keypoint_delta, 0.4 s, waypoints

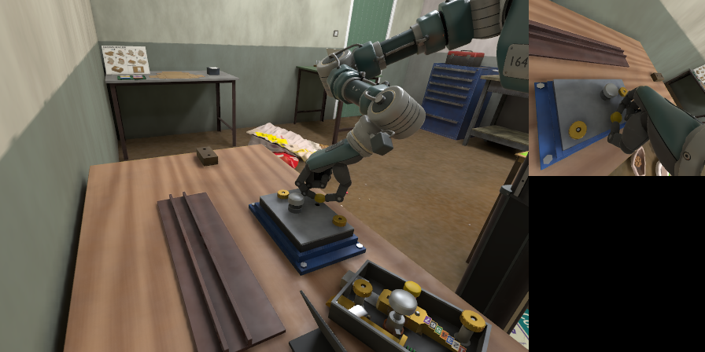R 129 308 510, 0 100 0, -94 0 34, 8, tips 17 31 106, 18 63 108, 6 44 67, -10 42 59, -22 40 54. Base. Camera 361, 2 45 89, 100 -4 0

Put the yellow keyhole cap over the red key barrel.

R499503500497500501505500498t500501499i500497498m500500500r500500500l501501499 B500500500
